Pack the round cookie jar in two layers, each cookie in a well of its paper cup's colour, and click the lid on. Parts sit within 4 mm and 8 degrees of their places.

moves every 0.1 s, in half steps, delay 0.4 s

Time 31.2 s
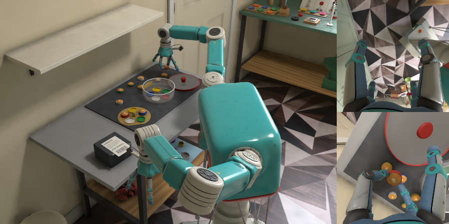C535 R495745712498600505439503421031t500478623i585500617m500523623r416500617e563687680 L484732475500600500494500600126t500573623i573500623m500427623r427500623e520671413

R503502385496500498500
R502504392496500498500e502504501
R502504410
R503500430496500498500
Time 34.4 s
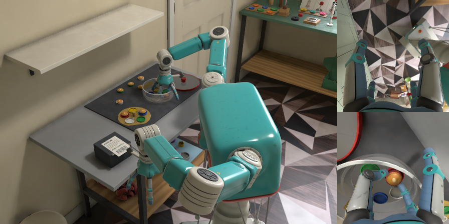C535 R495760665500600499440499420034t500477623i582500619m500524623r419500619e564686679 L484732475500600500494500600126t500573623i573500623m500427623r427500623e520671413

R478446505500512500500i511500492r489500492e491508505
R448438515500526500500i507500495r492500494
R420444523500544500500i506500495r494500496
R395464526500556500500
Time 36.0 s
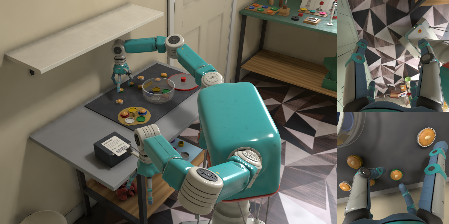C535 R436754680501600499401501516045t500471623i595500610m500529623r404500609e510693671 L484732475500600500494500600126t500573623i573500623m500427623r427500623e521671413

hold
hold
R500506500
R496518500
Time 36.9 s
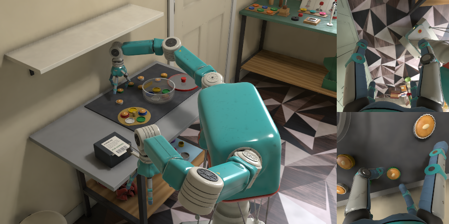C535 R434757681500600500402500520045t500471623i595500610m500529623r404500609e506696669 L484732475500600500494500600126t500573623i573500623m500427623r427500623e520671413

Rt500505500m500495500
Rt500503500m500497500
R503496499t500503499i501500499m500494498
R504490500503502499500t500505497i499500501m500491496r503500503
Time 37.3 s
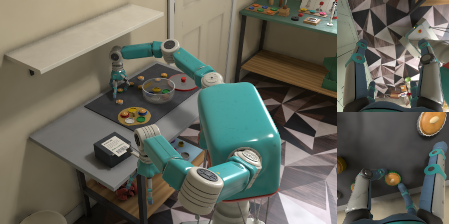C535 R433763681500600499402500520036t500475623i594500610m500525623r404500609e505699669 L484732475500600500494500600126t500573623i573500623m500427623r427500623e520671413

R509480500502504501500i497500503r505500504
R530460497500510500500t500507498i496500503m500490497r506500505
R557438497500518500500t500507498i496500503m500491497r505500504
R584430497500528500500i497500502r505500504
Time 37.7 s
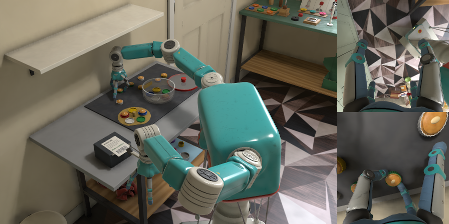C535 R434763681500600500402500520032t500478624i594500611m500523624r404500609e505698669 L484732475500600500494500600126t500573623i573500623m500427623r427500623e520671413

R600434496500536500500i496500503
R609452496500538500500
R610474494500538500500i497500502r501500500
R613490493498538499500
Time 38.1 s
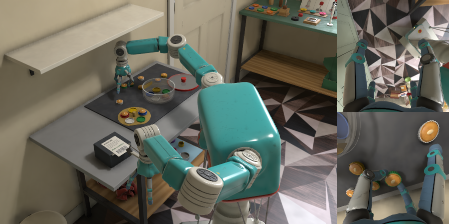C535 R442753681500600501405499530031t500478623i589500614m500523623r410500614e512694673 L484732475500600500494500600126t500573623i573500623m500427623r427500623e520671413

R611498492498538499500
R608502493500538500500e606500503
R603502495500536500500i499500501
R587502496498530499500
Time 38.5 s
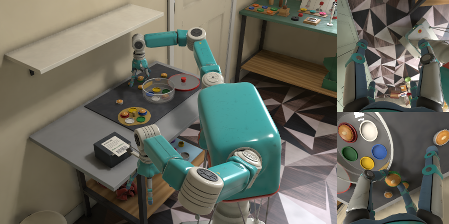C535 R469745680500600501419499559031t500478623i585500617m500523623r415500617e542687680 L484732475500600500494500600126t500573623i573500623m500427623r427500623e520671413

R569500496498524499500
R541498498500514500500i503500498
R519498498500506500500
R506498501
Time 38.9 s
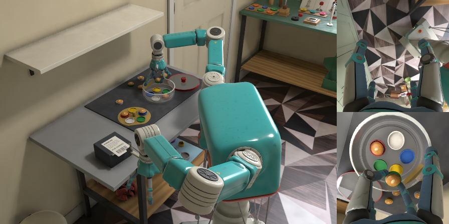C535 R490746679500600500437500578031t500478623i585500618m500523623r417500619e564687680 L484732475500600500494500600126t500573623i573500623m500427623r427500623e520671413

R502498501
hold
hold
hold
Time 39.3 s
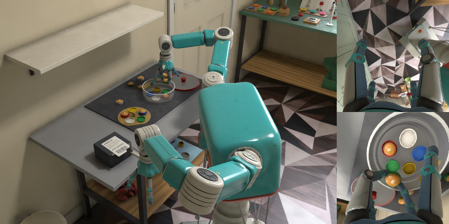C535 R496746678500600500443500582031t500478623i587500616m500523623r417500619e569687678 L484732475500600500494500600126t500573623i573500623m500427623r427500623e520671413

R502504501
R503512499
R503526499
R504538500
R504542502
R502538501
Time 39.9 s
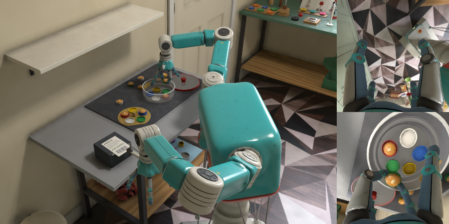C535 R496747678500600500443500582031t500478623i588500616m500523623r417500619e569687678 L484732475500600500494500600126t500573623i573500623m500427623r427500623e520671413

R500532500e494506504
R501522498t500505498m500493497
R501512498t500502499m500498499r499500499
R502504501t500499500m500501500r499500500
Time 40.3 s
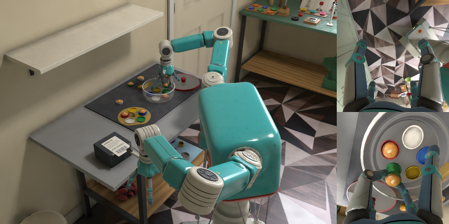C535 R497755678500600500443500582031t500478623i588500616m500523623r417500619e568687679 L484732475500600500494500600126t500573623i573500623m500427623r427500623e520671413

R502500501t500498500m500502500
Rt500497500m500503500
R500494500t500496500m500504500
R500486500t500495500i504500497m500505500r494500496
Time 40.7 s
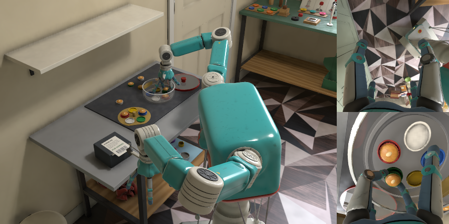C535 R497760678500600500443500582032t500478623i588500616m500523623r418500619e567688679 L484732475500600500494500600126t500573623i573500623m500427623r427500623e520671413

R500468500i505500496m500503500r491500494
R498450504r490500492
R486440515500502500500i504500497r493500494
R472442531500504500500r494500495
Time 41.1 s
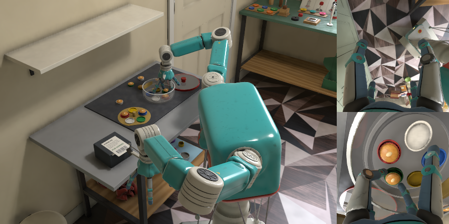C535 R497760678500600500443500582038t500474623i588500616m500526624r417500618e567688679 L484732475500600500494500600126t500573623i573500623m500427623r427500623e520671413

R450460551500506500500i503500497r494500495
R432482569500508500500i504500497r497500497
R423496578501510498500r498500498
R422502582500510500500
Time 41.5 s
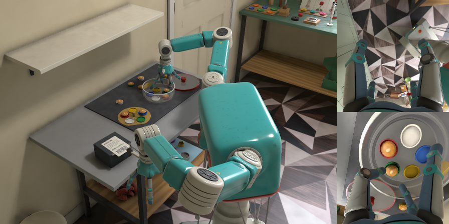C535 R494749680500600500444500583045t500471623i592500612m500529624r409500613e566687679 L484732475500600500494500600126t500573623i573500623m500427623r427500623e520671413

R421516584500510500500
R424528581502510501500
R437534569502508501500
R451532554502508501500
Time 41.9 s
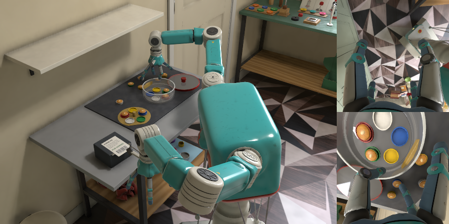C535 R479746695500600500449501586045t500471623i596500609m500529624r405500609e548687681 L484732475499600500494500600126t500573623i573500623m500427623r427500623e520671413

R469524536
R485512517
R496502507
hold
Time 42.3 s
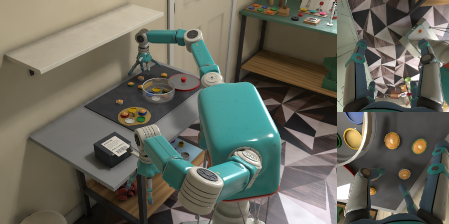C535 R464753711501600499455501589045t500471623i596500609m500529624r404500609e526692679 L484732475500600500494500600126t500573623i573500623m500427623r427500623e521671413

hold
hold
hold
R497506501
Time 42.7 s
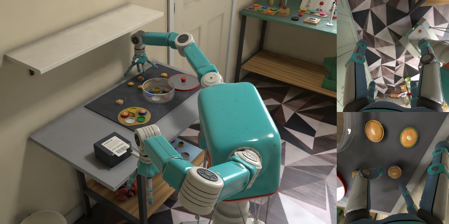C535 R461755715500600500456500590045t500471623i596500609m500529624r404500609e523694678 L484732475500600500494500600126t500573623i573500623m500427623r427500623e521671413

R495518502
R495528502
R497530501t500505500m500495500
R500522500t500506500m500494500
R502512501t500506500m500494500
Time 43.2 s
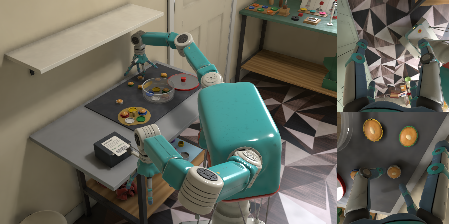C535 R460758715500600500456500590045t500471623i596500609m500529624r404500609e522695677 L484732475500600500494500600126t500573623i573500623m500427623r427500623e520671413

Rt500506500m500494500
Rt500506500m500494500
Rt500503499m500495498
Rt500505497i496500503m500490496r504500503
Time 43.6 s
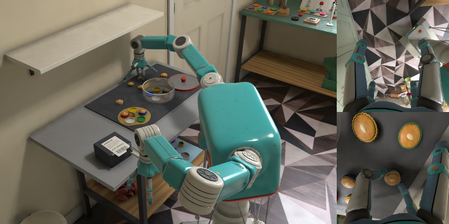C535 R459763715500600500456500590035t500476623i596500609m500524624r404500609e520697677 L484732475500600500494500600126t500573623i573500623m500427623r427500623e520671413

R501492498i495500504r505500504e499492497
R503482495t500508497i495500504m500489496r505500504e505486498
R509458482500494500500i495500504r505500504
R517438466500486500500i495500504r505500504
R528430438500474500500i494500504r506500504
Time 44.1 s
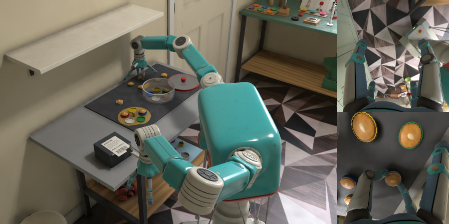C535 R459763715500600500456500590031t500478624i594500610m500522624r406500610e520696677 L484732475500600500494500600126t500573623i573500623m500427623r427500623e520671413

R537434416500464500500i494500504r506500504
R542454405500460500500
R545476400498458499500i496500502r504500502
R544492397498458499500
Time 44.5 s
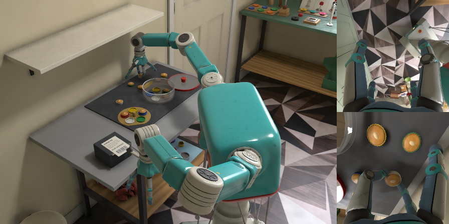C535 R462753710500600500449500586031t500478623i588500615m500522624r412500615e530690679 L484732475500600500494500600126t500573623i573500623m500427623r427500623e520671413

R544498397498458499500
R543500399498458499500
R541502404498460499500
R533504420498468499500e521504502
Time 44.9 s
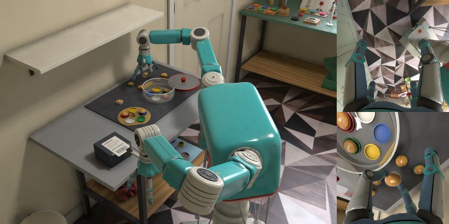C535 R470745692500600501429499570031t500478624i583500618m500522624r417500618e542688681 L484732475500600500494500600126t500573623i573500623m500427623r427500623e520671413

R527502437498474499500e513506502
R516500463498484499500
R509500482498492499500
R504498493
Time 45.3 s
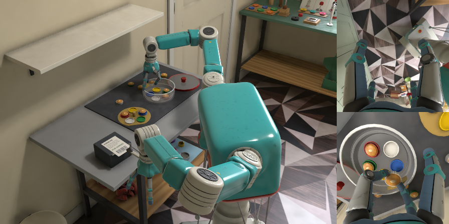C535 R480746667500600501409500542031t500478624i581500619m500522624r419500619e552687681 L484732475500600500494500600126t500573623i573500623m500427623r427500623e520671413

hold
hold
hold
hold
